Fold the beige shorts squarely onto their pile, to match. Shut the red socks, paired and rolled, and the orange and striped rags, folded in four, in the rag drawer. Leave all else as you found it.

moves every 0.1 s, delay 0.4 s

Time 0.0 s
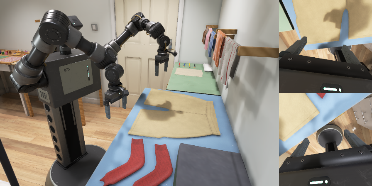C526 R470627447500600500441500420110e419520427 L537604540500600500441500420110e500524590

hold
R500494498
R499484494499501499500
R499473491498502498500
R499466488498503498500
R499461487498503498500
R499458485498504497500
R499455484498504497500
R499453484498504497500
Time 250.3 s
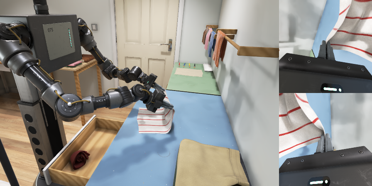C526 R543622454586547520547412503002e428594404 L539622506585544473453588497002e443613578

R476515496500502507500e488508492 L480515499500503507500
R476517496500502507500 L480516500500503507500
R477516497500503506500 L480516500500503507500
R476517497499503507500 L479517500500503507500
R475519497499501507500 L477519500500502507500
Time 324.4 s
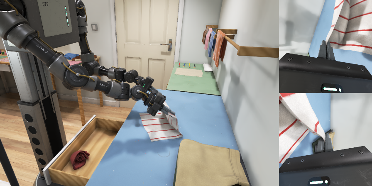C526 R543627441586548481550413506002e428572432 L532625497583545468450587494002e416597545

R489515497499498504500 L485514496500498504500
R488515496499498504500 L485515496499498504500
R488516496499498504500 L485516496499498504500
R488516498500498504500 L485516496499498504500
R488516497500498504500 L485516496499499504500
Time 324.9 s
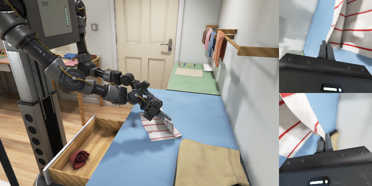C526 R538634440583553483555417509002e425575428 L525632495581551471445583491002e410597541

R487516497499499504500 L485516496499499504500e493501501
R488516497499499503500 L486514496500499504500e497502506
R489514498499499503500 L487513497500498504500e497501505
R490512497499499503500 L489512498e496500502
R490511498 L490512498499500502500e495500499
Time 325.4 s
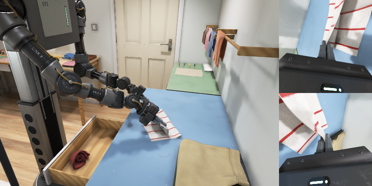C526 R532643438579559485561421512002e421578425 L517641493578556473440579488002e404597539

R491511498500500502500 L491511498499500502500e495500499
R491510498500500502500 L491510498499500502500
R492509498500500502500 L492509498500500502500
R493508498 L493508499500500502500
R496505499500500501500
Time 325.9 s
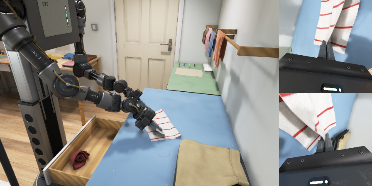C526 R527649437577562485564424513002e418580424 L511647492576559473436576486002e402597540

R498502500
L500500500
hold
hold
hold
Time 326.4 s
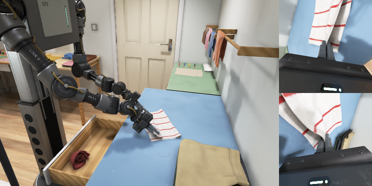C526 R524652436576563485565425513002e417581424 L509650491575561473435574486002e401597540

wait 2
R500500500500500500511 L500500500500500500511
R502498500 L502498500
R504496501500500500524 L504496501500500500524
R506495501 L505495501
R503496501 L504495501500500500510
R494493498 L496493499
R481491496500500500504 L486491497
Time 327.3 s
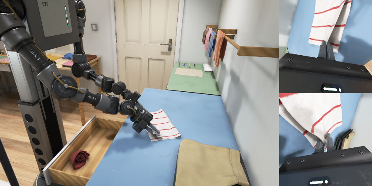C526 R524652436576564486565425513013e417581424 L509650491575561473435574486004e401597540

R473490494 L479490495e483501505
R472489494 L479488495500500499503e487502510
R480490496501503501500 L491487498499501497500e494502511
R488492498503506502504 L504486500499501495500e500501509
R493493500505509502500 L512483500498502493500e504501507
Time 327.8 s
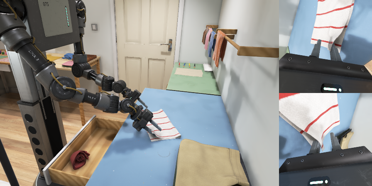C526 R523649436576564485565426514030e414583420 L508647491575561473435574486028e400597540

R492495499506510502500 L514480500498502491500
R490496499506511503500 L514477500498502490500
R488496498506512503505 L515475500498503490503
R487497499507513503500 L516473500498503489500
R487498499507514504503 L518472501498503488500
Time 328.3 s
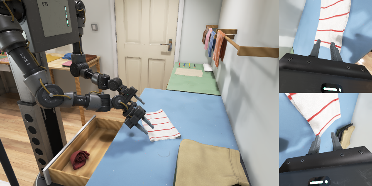C526 R513645434573566483568426506034e405587414 L505640490578556471439578486031e397598544

R487498499508514504500 L519471500497503487500
R486498499508515504504 L520469501497503487500
R485499498508515504500 L519468501497503487500
R485498499508516504503 L519466500497503486504
R484499499509517505500 L521465500497503485500
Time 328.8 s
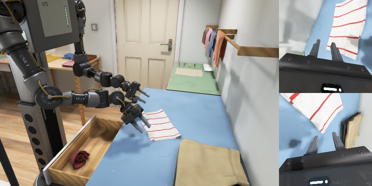C526 R507643433565572476570431483042e403589417 L513627490585540466454587486034e400599549

R484499499509517505504 L521466500497503485505
R484499499509517505500 L521465501497504485500
R483499499509517505504 L520465501497504485500
R483499499509517504500 L520463500497504485500
R483499499509518505503 L520463501497503485503
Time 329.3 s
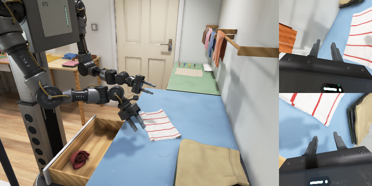C526 R500642433553580472567440455049e401590421 L523611490590517460474595483036e408598553

R483500500509517505500 L520464501497503485500
R484499500510517505504 L520465501497503485500
R483500500510517505500 L520464500497504485500
R484499500509517505503 L519465500497504485503
R484499501509517504500 L519465501497504485500
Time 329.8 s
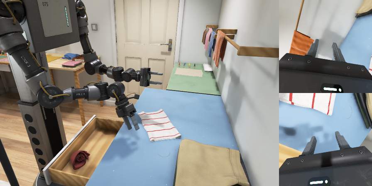C526 R492642432537588472553455429060e401590424 L533593490589492454498598479042e419597557

R485499501509516504503 L518467501497503486500
R484500500508516505500 L517467501498503487500
R485500500508515505503 L516469501498503487500
R486499500508515504500 L516469501497503487500
R487500501508514504503 L515471501497503488503
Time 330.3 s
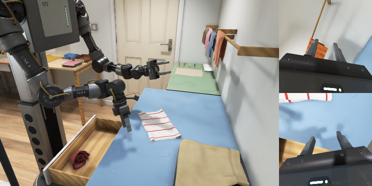C526 R484641432523595478532472410067e401590425 L543576490580467450522594473045e432593558

R487500501507513504500 L514473501498503489500
R488500501506512504500 L512476501498502490500
R492500501504507502500 L508484500499501493500
R497500500502503501500e494502501
hold
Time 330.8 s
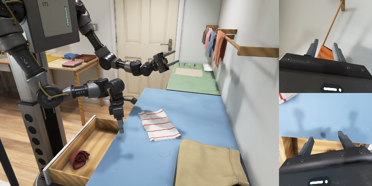C526 R476641433511599489507488401076e400591425 L552559491567447448542585467046e448585557

R500499500500500500503e491503501
R498499500501503500500e491504502 L502495501499501498500
R494500500503507501500e491504503 L507487501499502494500
R494500500504506502500e494503503 L508486501499501494500
Re494503504 L505492500
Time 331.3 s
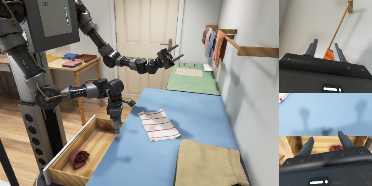C526 R473641433507600493498493400076e398592425 L555553491562441448548581466048e452582556

hold
R499500501e494502503
R498500501500502500500e494502504 L500497500500501499503
R496500501502505501500 L504492500499501497500
R495500500503506501500 L506489501499501495500
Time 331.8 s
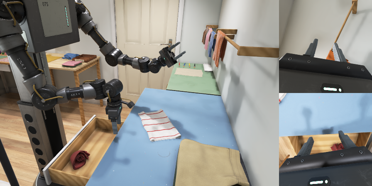C526 R471641433504600497491497400079e394593426 L557550491557437448552577464048e456580555

L505492500
hold
hold
hold
hold
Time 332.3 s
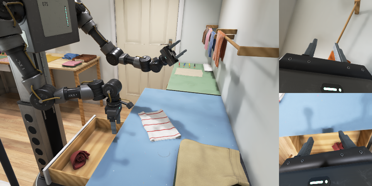C526 R470641433503600499486499401079e392594428 L558546492554434448555574463051e459577554

R500500500
hold
hold
hold
B506500506
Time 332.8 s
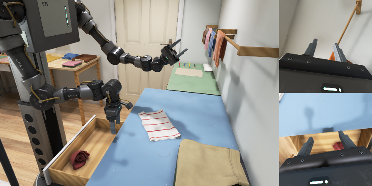C526 R470641433503600499485499401079e392594428 L558546492554434448556574463051e459577554

B519500520
R502501500 L502502501 B534501537
L507505502 B546502551
R506503502 B554503559
B558503562
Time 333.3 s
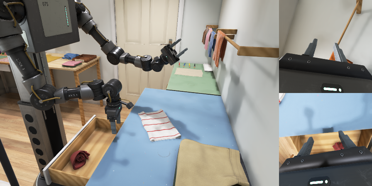C526 R471641434504600499487499401079e393594428 L559545493554433448556574463051e460577554

L500500502 B555503558
B549503552
B538502540
B524501524
R497498498 L496497497
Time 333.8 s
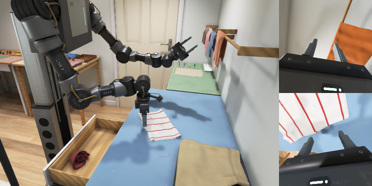C526 R510641452503600500506499400079e430594430 L585547528564434460562574475051e472577567

R496498497 L495496495
hold
L498498499
hold
hold
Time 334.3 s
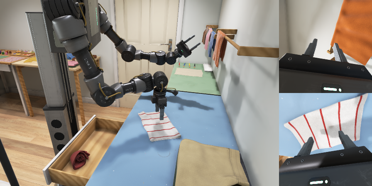C526 R528641465503600500517499401079e455594435 L594547548567434467564575482051e479577576

hold
hold
hold
hold
hold
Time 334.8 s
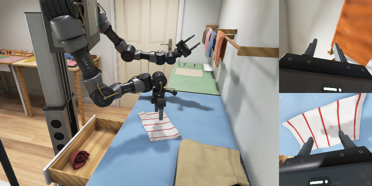C526 R527641464503600500517499401079e454594435 L594546547567434467564574482051e479577576

R500511500500500501500
R498521499
R497525498500499502500
R497523498
R498519498500499502500
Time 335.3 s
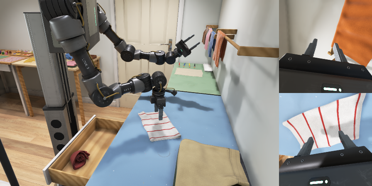C526 R527641464504600500517499401079e454594435 L593546547567434467564574482051e479577576

R499516499
R500511500
R499509500
R499507500500500500500
R500506500
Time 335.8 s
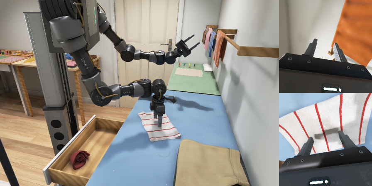C526 R526653463500600500518500402079e453594439 L593546547567434467564574482051e479577576

R501504500
R500503499
R500503499
hold
hold
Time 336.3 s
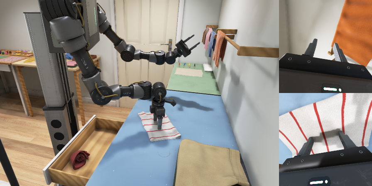C526 R526656463500600500518500402079e453594441 L593546547567434467564574482051e479577576

R500503499500500500493
hold
hold
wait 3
R500503500500500500492
hold
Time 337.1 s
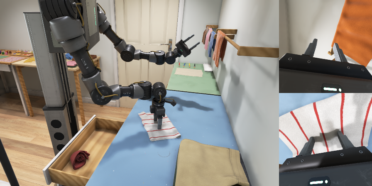C526 R526656463500600500518500402072e453594441 L593546547567434467564574482051e479577576

R499503500500500500497
hold
R499503499500500501494
hold
hold
hold
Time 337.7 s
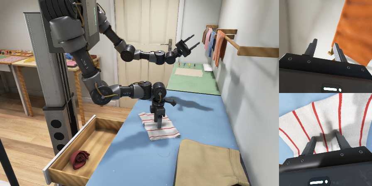C526 R526656463500600500518500402062e453594441 L593546547567434467564574482051e479577576

R500503499500500500492
hold
R499503500
hold
R499503500500500500492
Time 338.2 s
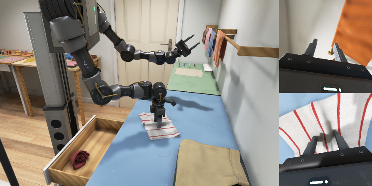C526 R526656463500600500518500402056e453594441 L593546547567434467564574482051e479577576

hold
R499503499500500500497
R499503499500500500490
hold
hold
R499503500500500501493
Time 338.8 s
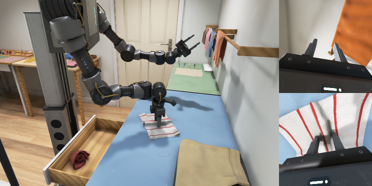C526 R526656463500600500518500402040e453594441 L593546547567434467564574482051e479577576

hold
hold
hold
R500503499500500500493
hold
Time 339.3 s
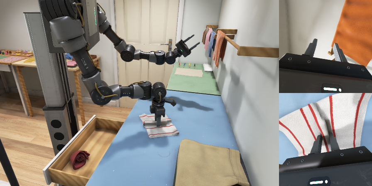C526 R526656463500600500518500402024e453594441 L593546547567434467564574482051e479577576

R499502500
hold
R500502499500500500494
hold
hold
R499502500
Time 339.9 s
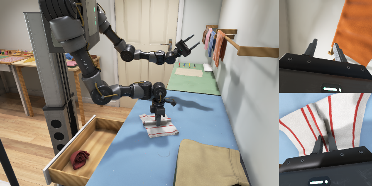C526 R526656463500600500518500402017e453594441 L593546547567434467564574482051e479577576

R499502500500500500494
R499501499500500500494
R499501499500500500495
R500501500500500501495
R500500500500500501495
